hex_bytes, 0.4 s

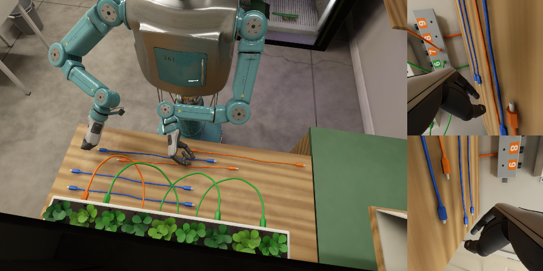R -446 901 398, -69 72 -6, 7 -2 -100, 7, tips 15 31 124, 15 63 125, 7 44 74. L -23 929 343, 76 54 -36, 42 1 91, 7, tips 15 -31 124, 15 -63 125, 6 -44 74. Base. Camera 975, 3 90 44, 100 -3 0

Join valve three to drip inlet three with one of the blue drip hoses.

800800800800800800EB4800800800800800800800800800800800800800800800EC98008008008008008008008008008FE800800
